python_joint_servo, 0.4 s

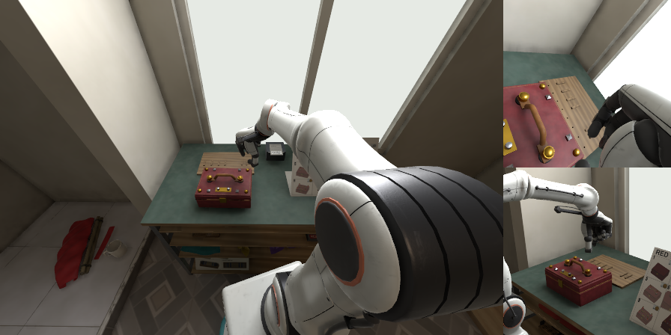R joints 11 -8 116 13 45 -51, 572 -21 232, 2 0 -100, 97 24 2, 22, tips 24 36 155, 24 98 157, 9 62 106, -14 57 94, -30 55 85. Torso joints 496. Base. Camera 20 131 709, 70 -22 -67, -30 -95 0
arm.servo_j([0.194, -0.144, 2.032, 0.220, 0.793, -0.897])
arm.gripper.move(0.022)
arm.move_thumb(0.024, 0.036, 0.155)
arm.move_index(0.024, 0.098, 0.157)
arm.move_middle(0.009, 0.062, 0.106)
arm.move_ring(-0.014, 0.057, 0.094)
arm.move_little(-0.030, 0.055, 0.085)
torso.move(0.496)
base.move(0.000, 0.000, 0.000)

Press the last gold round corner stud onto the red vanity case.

finish()
